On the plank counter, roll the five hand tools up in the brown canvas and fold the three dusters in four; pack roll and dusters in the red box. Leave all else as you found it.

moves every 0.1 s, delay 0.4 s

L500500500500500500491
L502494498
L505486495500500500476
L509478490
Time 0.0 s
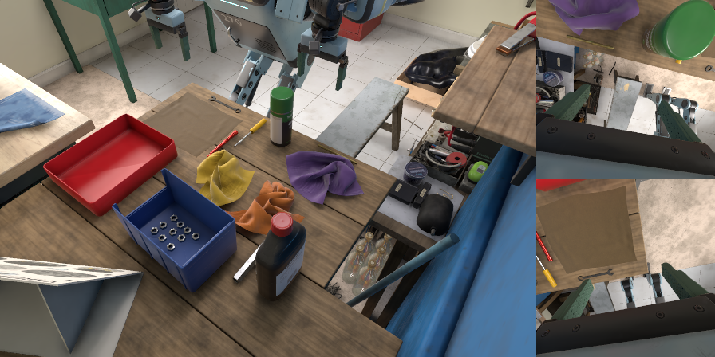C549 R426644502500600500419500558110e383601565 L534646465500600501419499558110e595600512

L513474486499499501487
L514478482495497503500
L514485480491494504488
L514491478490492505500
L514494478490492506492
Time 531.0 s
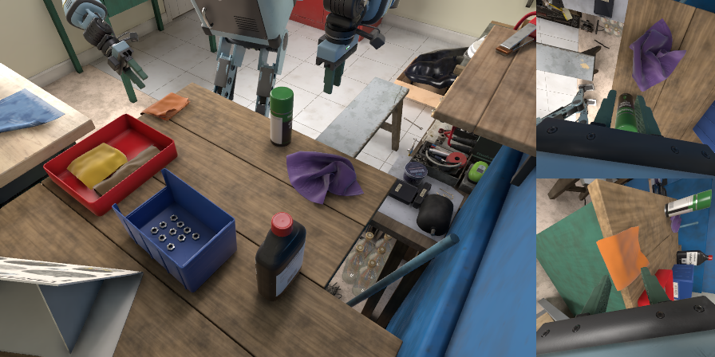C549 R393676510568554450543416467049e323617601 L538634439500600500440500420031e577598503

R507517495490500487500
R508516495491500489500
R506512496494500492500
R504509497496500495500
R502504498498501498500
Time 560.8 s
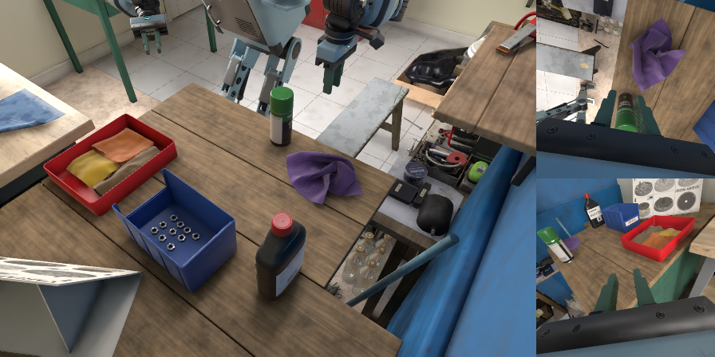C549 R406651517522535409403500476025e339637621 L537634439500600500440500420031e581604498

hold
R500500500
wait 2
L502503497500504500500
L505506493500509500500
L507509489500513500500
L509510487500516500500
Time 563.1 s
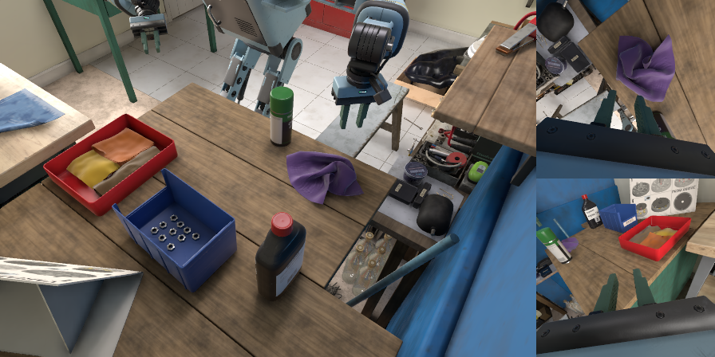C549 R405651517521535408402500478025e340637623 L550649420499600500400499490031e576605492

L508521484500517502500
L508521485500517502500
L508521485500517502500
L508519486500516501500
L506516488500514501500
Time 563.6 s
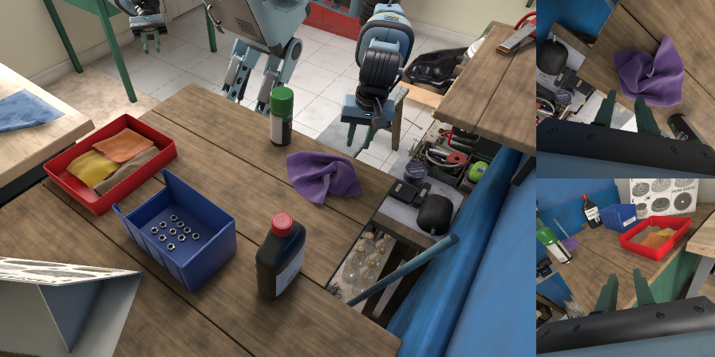C549 R405651517521535408402500478025e340637623 L554658412497600501403497522031e572605487

L504513491500510501500
L504509494500507501500
L502504497
hold
hold
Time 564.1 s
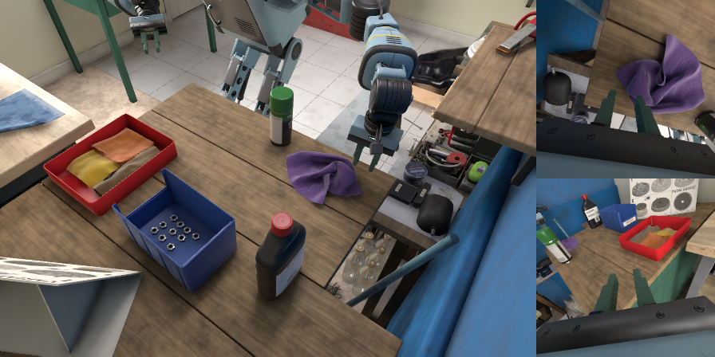C549 R405651517521535408402500478025e340637623 L558669404495600503413494550031e563607479

hold
L500504498
L500508497500499500500
L499512497500498500500e494501497
L500514497500497500500e492502495
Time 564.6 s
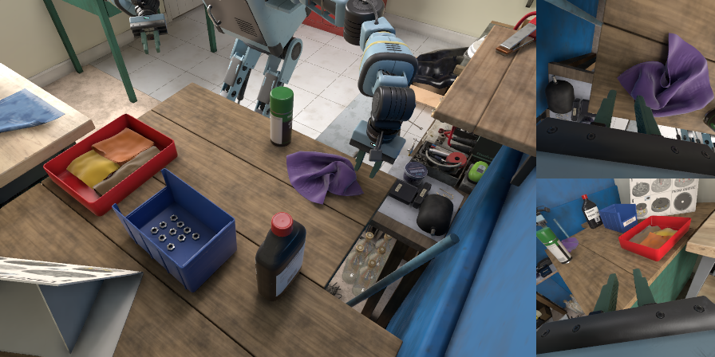C549 R405651517521535408402500478025e340637623 L559671403494600504417493555031e560608477

L499515496500497500500
L500516497
L500516498500499500500
L500515498
L499514499
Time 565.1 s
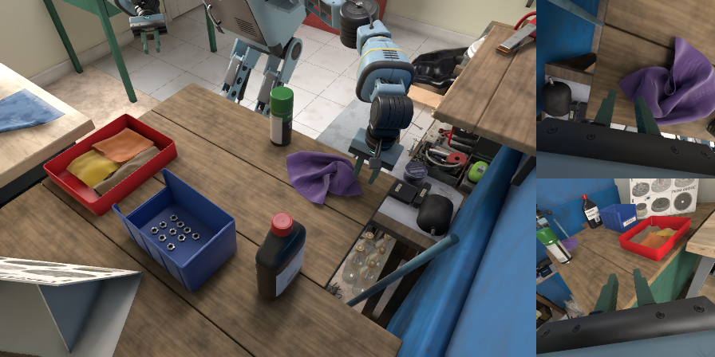C549 R405651517521534408402500478025e340637623 L559676401494600504415493552031e557609475

L500512500
L500509500
L500506500
L500503500
hold
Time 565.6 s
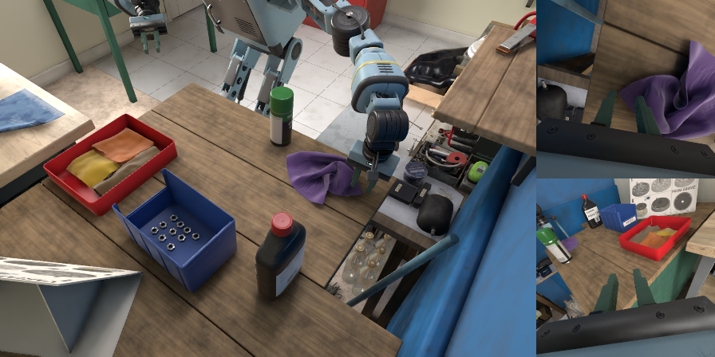C549 R405651517521535408402500478025e340637623 L559685400494600504414493551031e552613473

hold
L500501500
L500502500
L500502500
L500502500500499500500
hold
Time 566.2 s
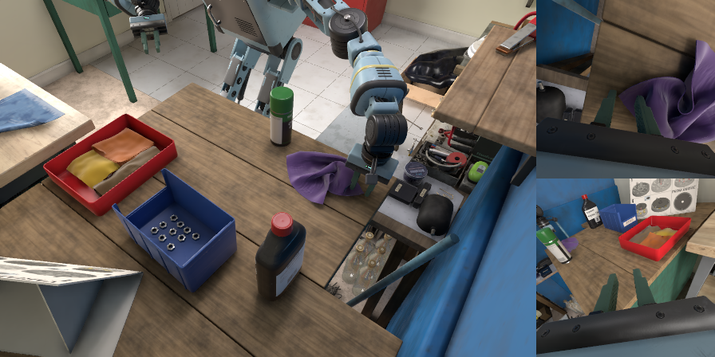C549 R405651517521535408402500478025e340637623 L559687400494600504414493551031e551615473

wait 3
L500501500
L500503500
L500503500
L500503500
L500503500
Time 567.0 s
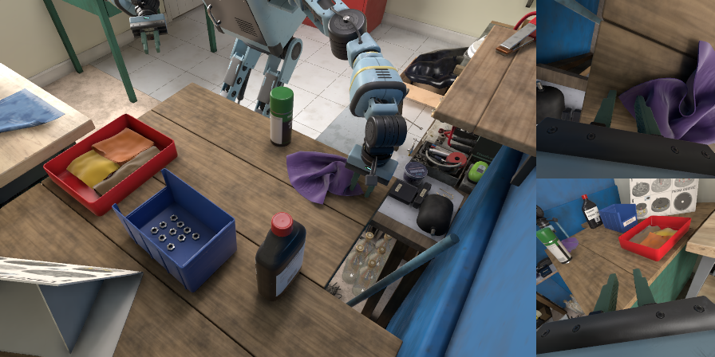C549 R405651517521535408402500478025e340637623 L559688400494600504414493550031e551615473

L500503500500500500494
hold
L499503500
hold
L499503500500501500496
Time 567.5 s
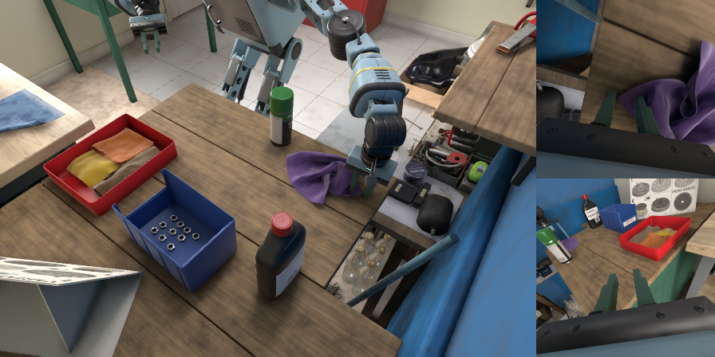C549 R405651517521534408402500478025e340637623 L559689400494600503414493550031e550616472

L500503499
L501503499501500500494
L502504498
L502503498500500501496
L502504498
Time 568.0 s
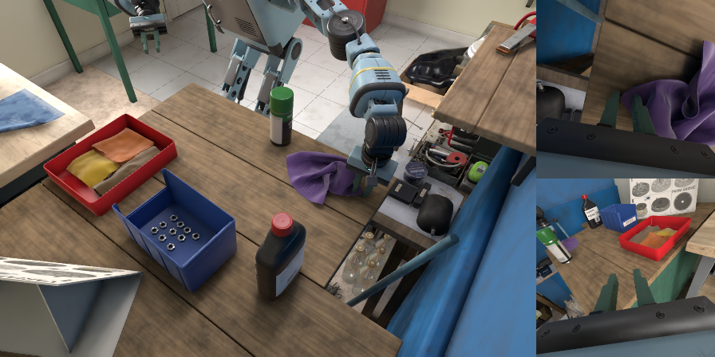C549 R405651517521534408402500478025e340637623 L559689400495600503414494550021e550616472

L502504498500500500497
L503504497
L503504498500500500495
hold
hold
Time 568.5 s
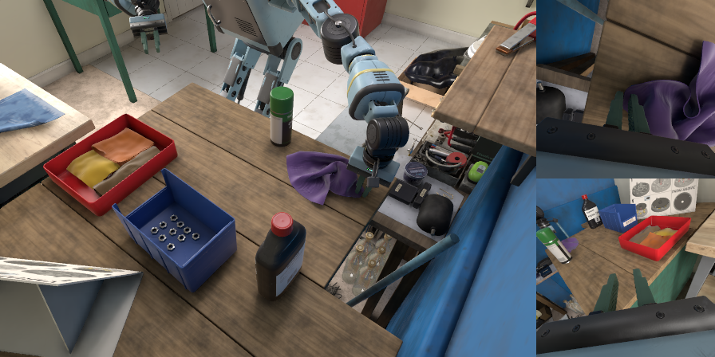C549 R405651518521534408402500478025e340637623 L560689400494600504414493550010e546618471

L502504500
hold
hold
L499495499e518490507
L497490501500501499500e531483508
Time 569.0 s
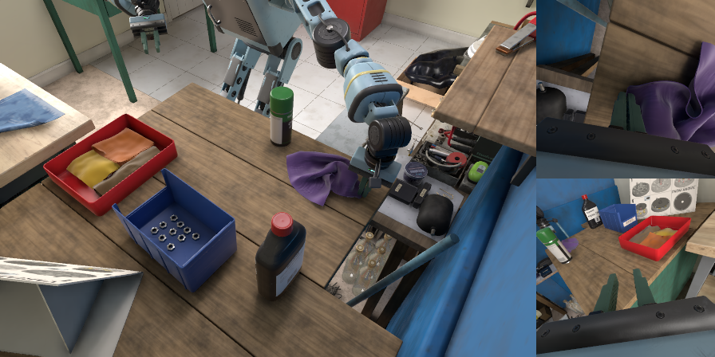C549 R405651518521534408402500478025e340637623 L561689399493600503414493550002e541620469

L496483503
L492474505
L489467505
L488465505
L487467505501500499500
L486468504500498499500
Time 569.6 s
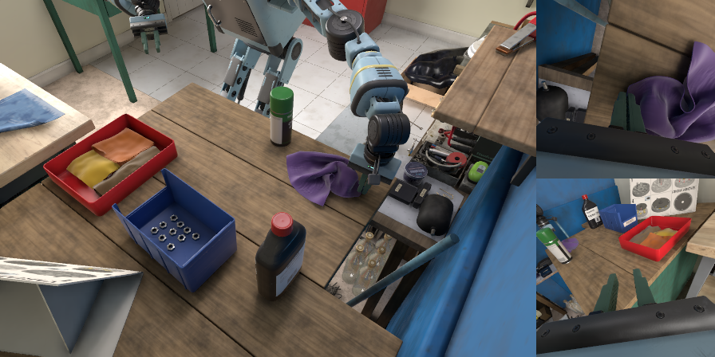C549 R405651517521534408402500478025e340637623 L560685399494600503414493551002e550614472

L485468503500496499500
L484468502500494499500
L482468501500493499500
L482469501500492498500
L481470502500492498500
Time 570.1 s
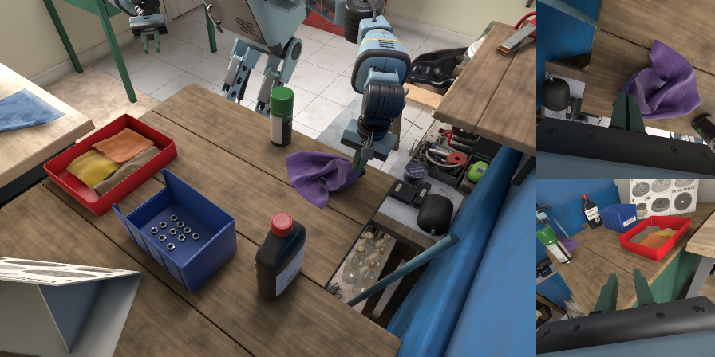C549 R405651517521534408402500478025e340637623 L553667402495600503413494550002e560606477

L481469502499492498500
L482469501499492499500
Re500500500 L482469501500492499500e491489495
L481470501500493498500e490488495
L479470501500493498500
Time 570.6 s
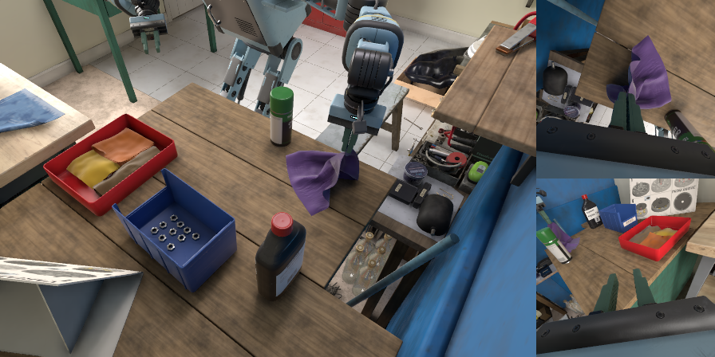C549 R405651517521535408402500478025e340637623 L544650403498600502407497538002e560603477

L478472502500492499500
L477474503500491499500
L475475504500490500500
L473476504500490500500
L472478504500490500500
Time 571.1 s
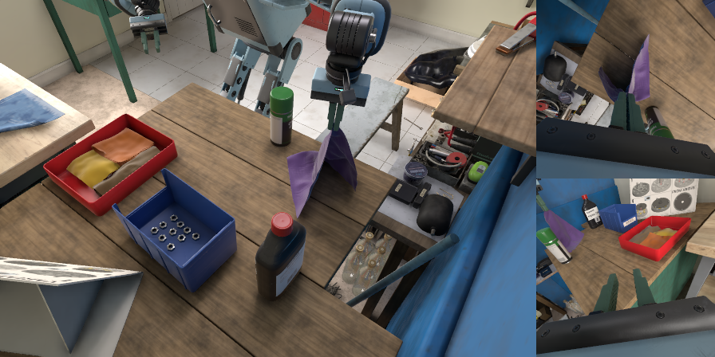C549 R405651517521534408402500478025e340637623 L534633403500600500403500524002e556597475

L471478504500489500500
L471479504500489500500
L471479504500490500500e482486496
L471479504500490500500e481485496
L471478505500490500500e481483498
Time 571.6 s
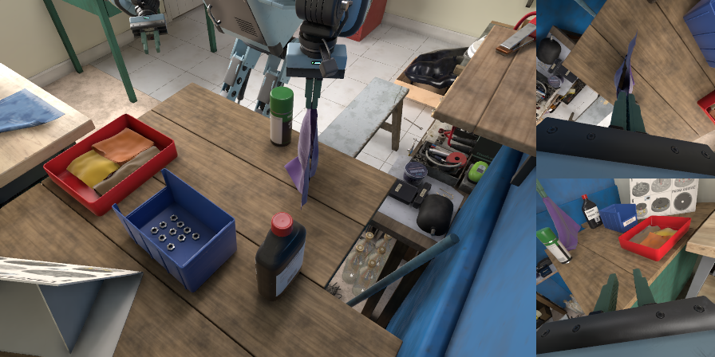C549 R405651517521535408402500478025e340637623 L520620405501600500400501507002e548593472

L470480507500490500500e482482499
L471483509500489500500e485485500
L470485513500488500500e488487501
L470490517500488501500e494491501
L472494520500488501500e498496501
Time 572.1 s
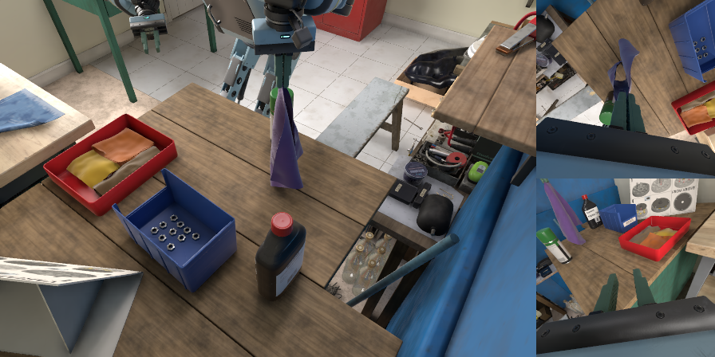C549 R405651517521534408402500478025e340637623 L504608408501600500401501487002e538585469

L473495522500487500500e497497500
L473497523501487500500e496497500
L472497524501487500500
L473497524500488500500
L473497525500488500500
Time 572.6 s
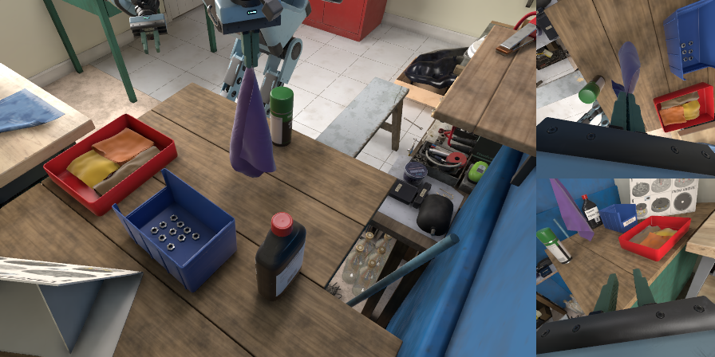C549 R405651517521534408402500478025e340637623 L488601416501600500406500466002e533579470

L474497526501487501500
L476498527502486502500
L478499530502485503500
L481500532503484504500e503496502
L482499532504484504500e503497502
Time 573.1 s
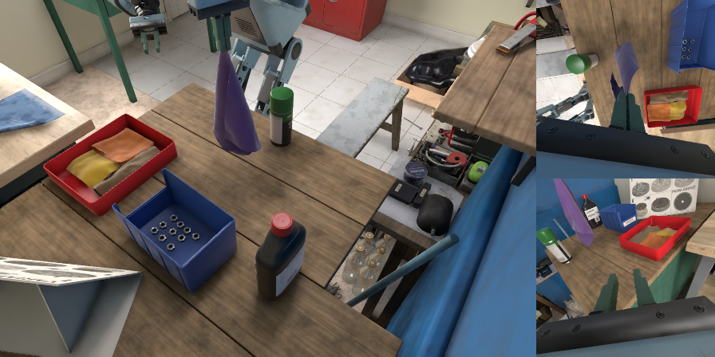C549 R405651517521535408402500478025e340637623 L474600429501600500417501445002e530578469

L483499532504484505500e503499501
L483500531503485505500
L486500528503487504500
L488500523503489503500
L491500517503492502500
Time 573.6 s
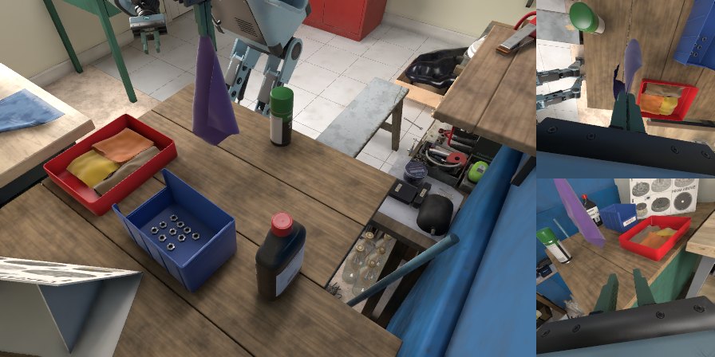C549 R405651517521535408402500478025e340637623 L462599445496600504435500424002e529577470

L494500511502495501500
hold
hold
hold
hold
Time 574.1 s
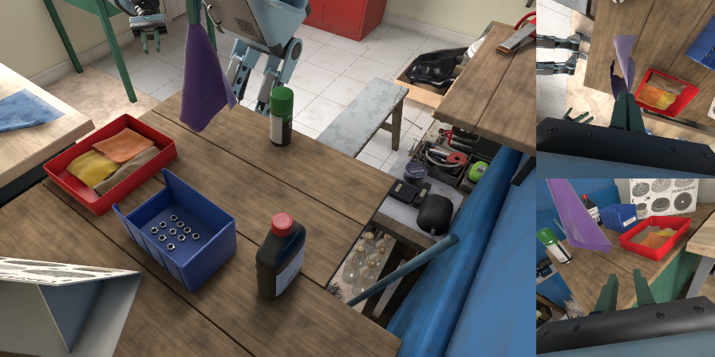C549 R405651517521534408402500478025e340637623 L455599458488599507453500412002e530577470

L499500500
L498500500 B500500502
L496500500 B500499505
L494500500500501500500 B500499507
L491500500500502500500 B500498509
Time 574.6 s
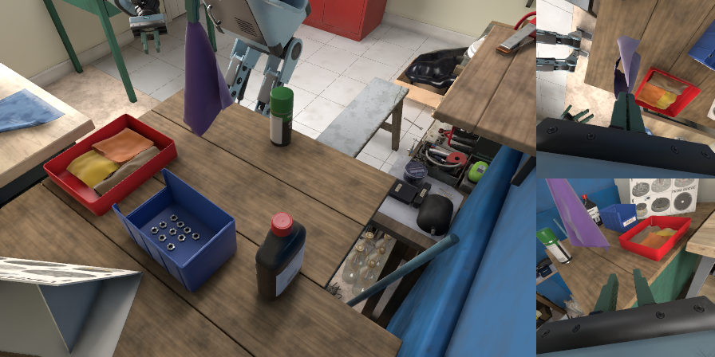C549 R405651517521535408402500478025e340637623 L454599460488599507455501411002e530577470

L489500500500503500500 B500498512
L488500501500503500500 B499498514
L487499501499503501500 B499498516
L486500501499503501500 B500497518
L484500500500503500500 B500496519
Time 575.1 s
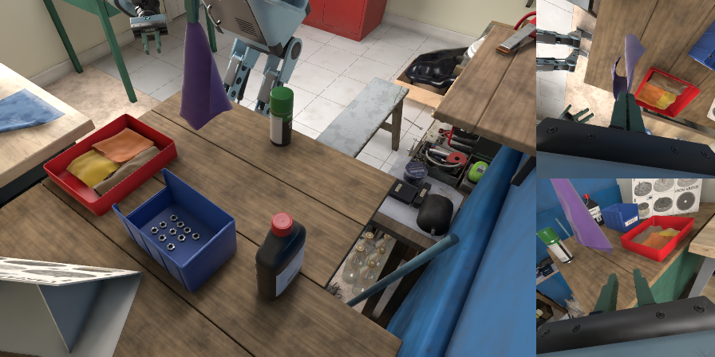C549 R406651516522535409403500476025e339637621 L454599459488599507455501411002e530576471

L481500500500504500500 B500496520
L481500501500504500500 B499497522
L482500501500504500500e483494500 B499497523
L482500501500505500500 B499496523
L480499501500505500500 B500496524
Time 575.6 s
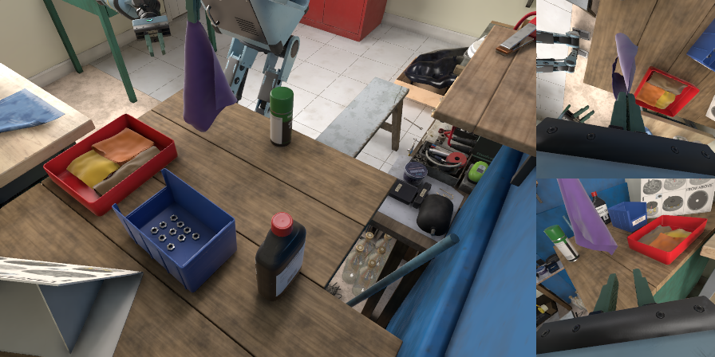C549 R411651513528535410405500470025e337637613 L454599459487599507455500411002e530575475

L479500501500504500500 B500496524
L480500500500504500500 B500496523
L481500500500504500500 B499496523
L481500501500505500500 B499496523
L482500501500504500500 B500496522
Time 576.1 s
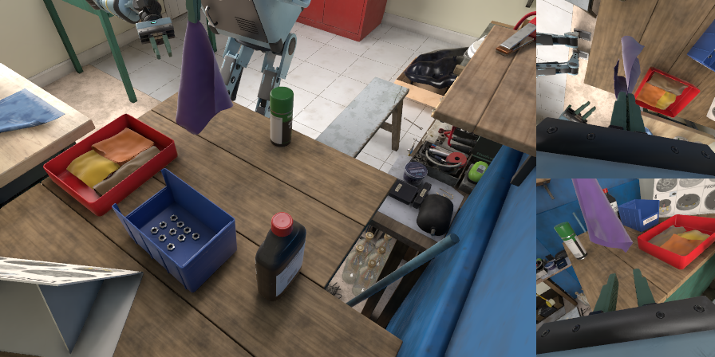C549 R417651510536535413407500462025e335637603 L455599460488599507455501411002e529573480

L484500501500503501500 B500497519
L485500500500503501500 B500497518
L487500500500504500500 B499497517
L488500501 B499498515
L489500501499502500500 B500498513
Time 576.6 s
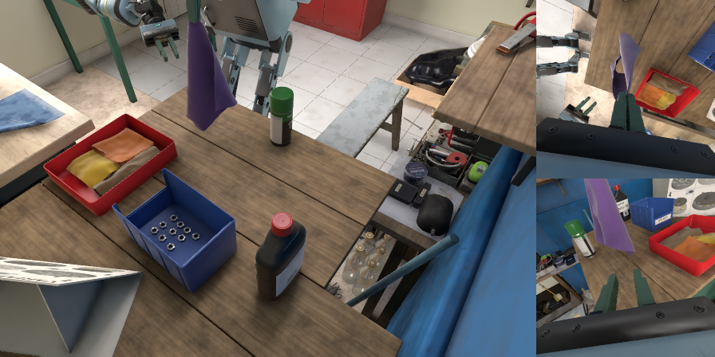C549 R423651506543534417411500454025e334637592 L455599459488599507456501410002e528572485

L491500500499502500500 B500498511
L493500499500502500500 B500499508
L495500500 B500499505
B500499503
L499500500
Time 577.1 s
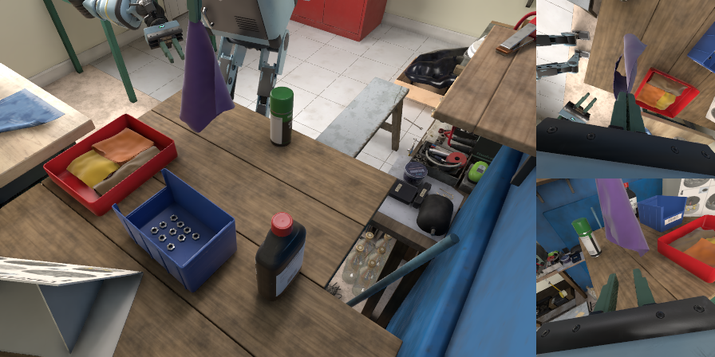C549 R428651504548534419414500449025e334637585 L456599460487599506456500410002e527572489

hold
hold
hold
hold
hold
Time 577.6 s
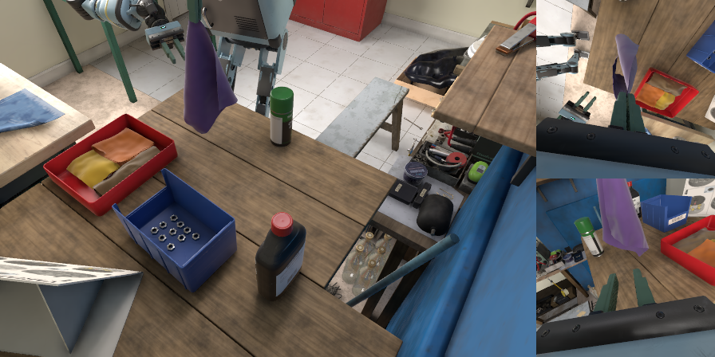C549 R429651504549535420415500447025e334637583 L455599459487599506456500410002e526572490

hold
hold
hold
hold
hold
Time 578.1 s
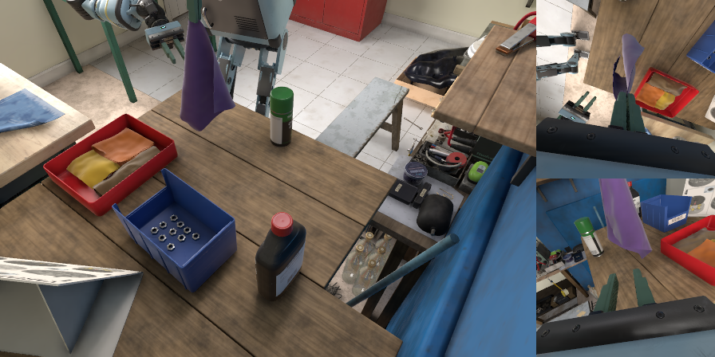C549 R429651504549535420415500447025e334637583 L455599459487599506456500410002e526572490

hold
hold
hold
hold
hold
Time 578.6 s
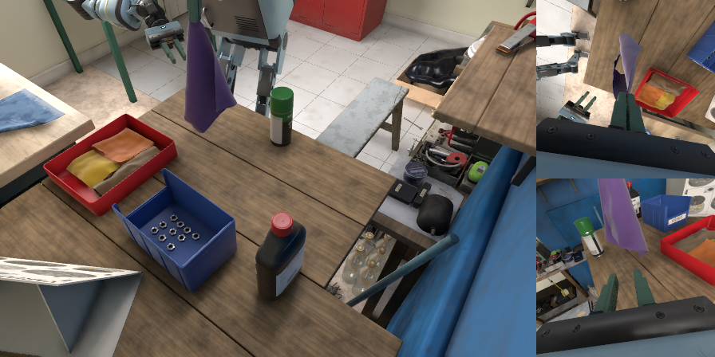C549 R429651504549535420415500447025e334637583 L455599459487599506456500410002e526572490

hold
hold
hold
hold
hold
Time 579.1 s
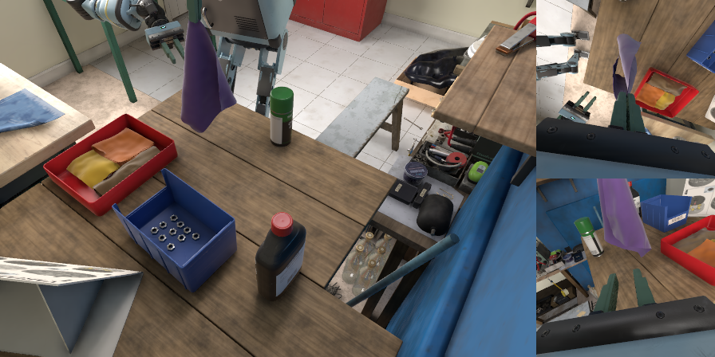C549 R429651504549535420415500447025e334637583 L455599459487599506456500410002e526572490

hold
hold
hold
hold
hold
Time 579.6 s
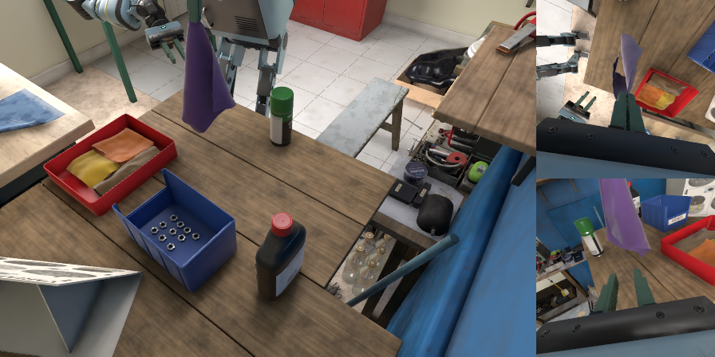C549 R429651504549535420415500447025e334637583 L455599459487599506456500410002e526572490

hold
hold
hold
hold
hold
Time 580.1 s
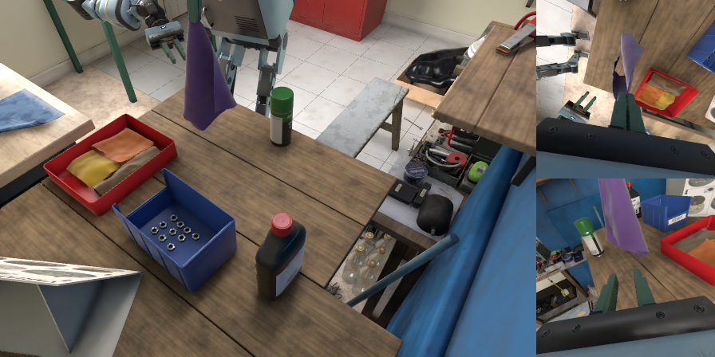C549 R429651504549535420415500447025e334637583 L455599459487599506456500410002e526572490

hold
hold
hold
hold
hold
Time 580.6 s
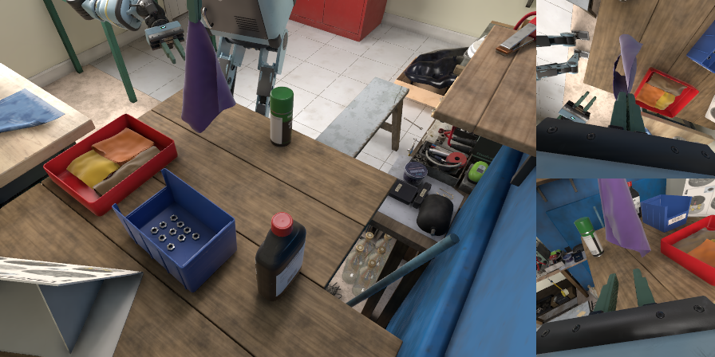C549 R429651504549535420415500447025e334637583 L455599459487599506456500410002e526572490

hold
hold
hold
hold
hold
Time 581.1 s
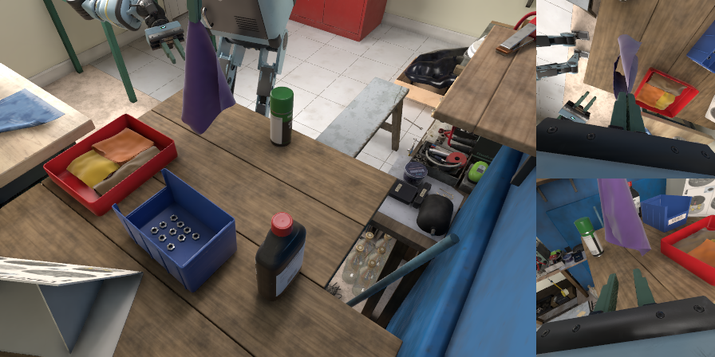C549 R429651504549535420415500447025e334637583 L455599459487599506456500410002e526572490

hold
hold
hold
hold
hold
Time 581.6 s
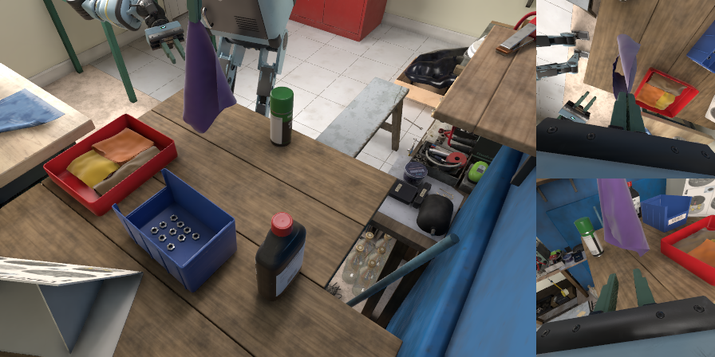C549 R429651504549535420415500447025e334637583 L455599459487599506456500410002e526572490

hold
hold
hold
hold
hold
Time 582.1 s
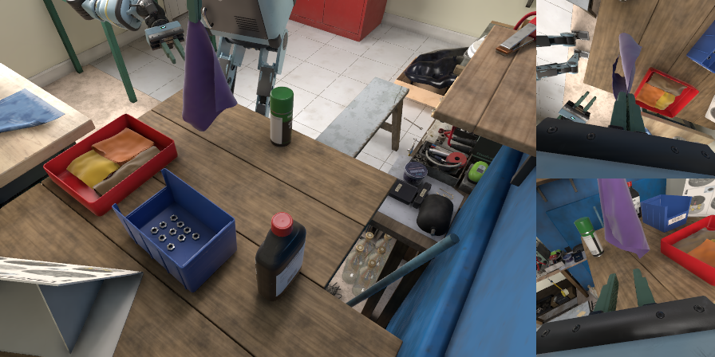C549 R429651504549535420415500447025e334637583 L455599459487599506456500410002e526572490

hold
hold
R500500499 L500500501500503500500
R500500497499500500500 L500500501499505500500
R501500495499500499500 L500500501499508500500
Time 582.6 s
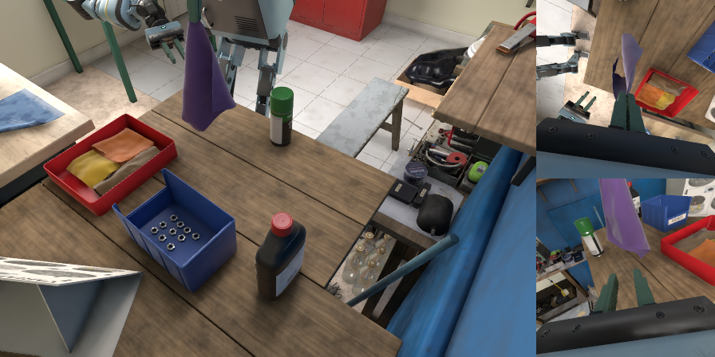C549 R429651504549535420415500447025e334637583 L455599459487599506456500410002e526572490

R501500494499500499500 L500500502499509500500
R501499494498500499500 L500500502499510499500
R500499494498500499500 L500500502499511499500
R500500494 L500500502499511500500
R500500494499500499500 L500499502499510500500
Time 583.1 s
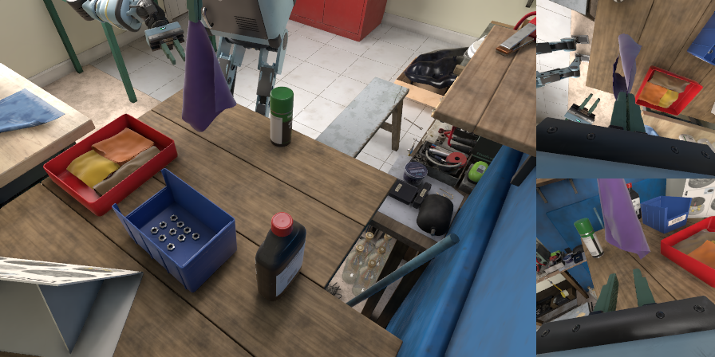C549 R430651502550533420415500447025e334638582 L455599460488599507448499415002e526572490

R501500494498500499500 L501499502499510500500
R501500494498500499500 L500500502499510499500
R501500494498500499500 L500500502499511499500
R500500494 L500500502499511500500
R500500494499500499500 L501500502499510500500
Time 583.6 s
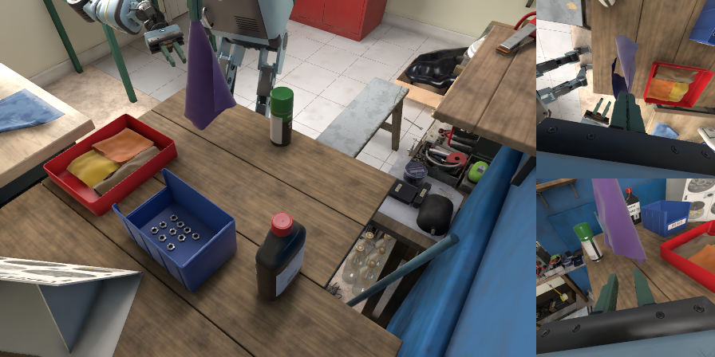C549 R430651499550530419415500447025e335639581 L456599461490599507433498426002e525573490

R501499494498500499500 L501500502499510500500e502493503
R501500494 L500500502499511499500
R500499494499500499500 L500499502499511499500e500492504
R500499494498500499500 L500500502499510500500
R501500494498501499503 L500500502499510500500
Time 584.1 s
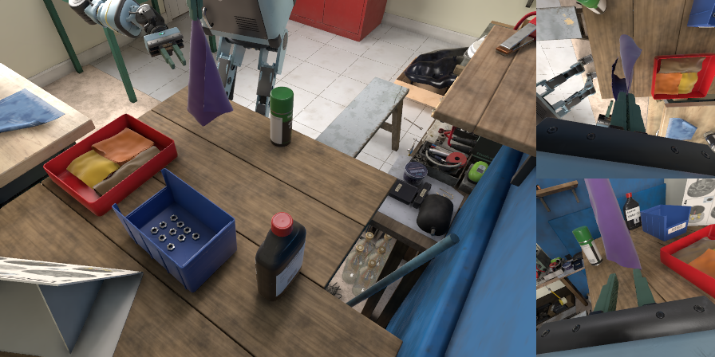C549 R430651496551527418415500447025e336641581 L456599462492599507420498441002e525573490

R501500494499500499500 L501500501499510500500
R500500494499500499500 L500500501499510500500
R500500494498500499500 L500500502499511500500
R501500494 L500500502499511499500
R501499494499500499500 L500499502499510499500
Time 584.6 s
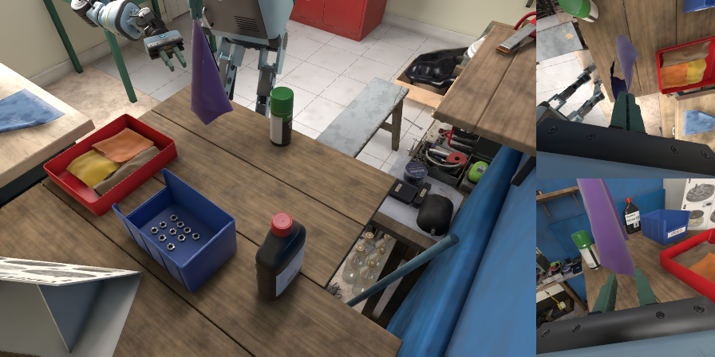C549 R431651493551524417415500448028e338643580 L456599463494600506410497457002e525570491

R501499494498500499500 L500500502499510500500
R501500494498500499500 L500500502499511500500e501496502
R500500494 L500500502499511499500e501493504
R500500494499500499500 L500499502499510499500
R501500494498500499500 L500500502499510500500
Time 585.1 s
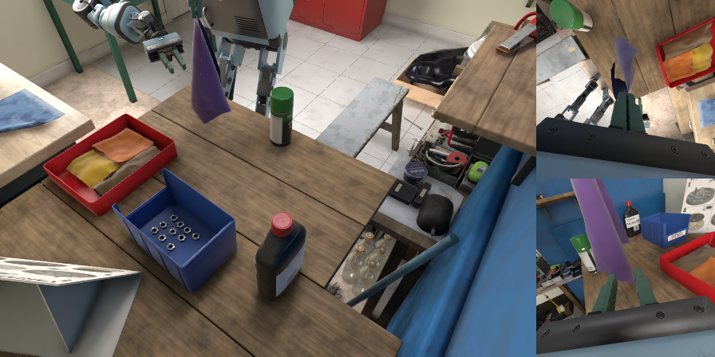C549 R431650489551521417415500447028e339644579 L456599464496600505403497475002e524571491

R501500494498500499500 L500500501499510500500
R501500494 L501500501499510500500
R500499494499500499500 L500500502499511500500e501498501
R500499494498501499500 L500500502499511499500
R501500495498501499500 L500500502499510499500
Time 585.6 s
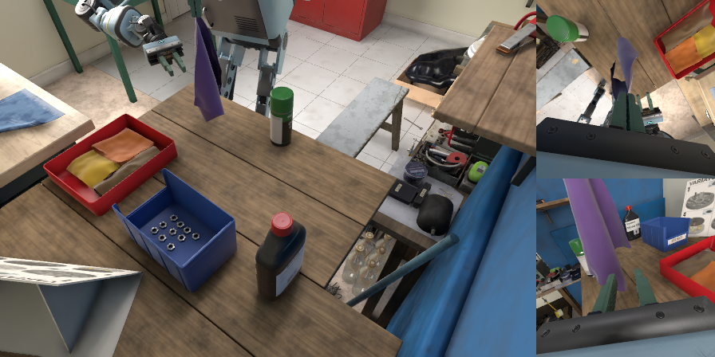C549 R431650486552518416415500447028e341646578 L456599465497600504400497495002e525569491

R501500495499500499500 L500500502499510500500
R500500494499500499500 L500500502499510500500
R500500493498500499500 L500500501499510500500
R501500494 L500500502499511499500
R501500494499500499500 L500499502499511499500
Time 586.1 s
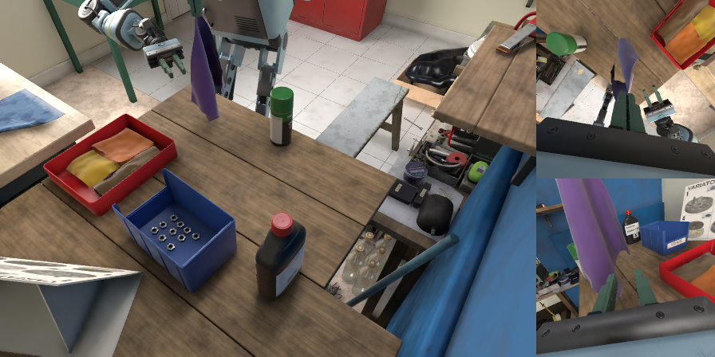C549 R432650483551514415415500448028e343648577 L456599466499600503401498514002e525569491

R501499495499500499500 L500499502499509500500
R501500496499500499500 L500500501499508500500
R500500497499500499500 L500500501499506500500e502496502
R499500497 L500500501500504500500
L500500500500502500500
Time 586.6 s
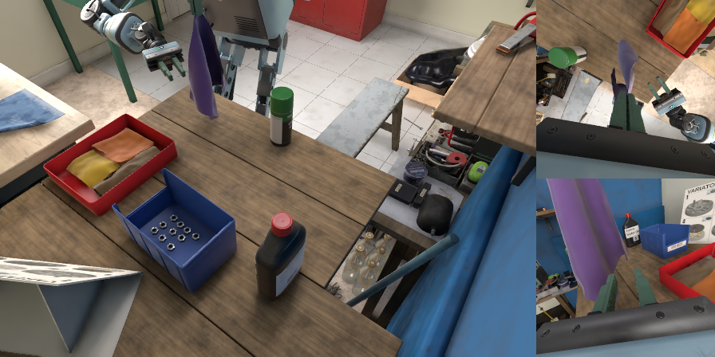C549 R432650479552512415415500448028e345650576 L456598467500600501406500533002e525569491

hold
hold
hold
hold
hold
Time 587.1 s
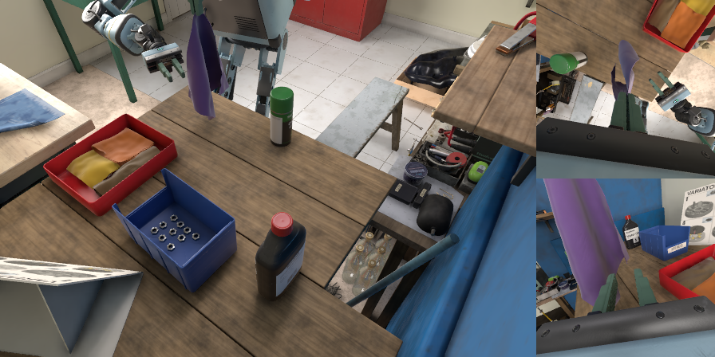C549 R432650478552510415415500448028e346651575 L456599467500600500409500541002e525569492

hold
hold
hold
hold
hold
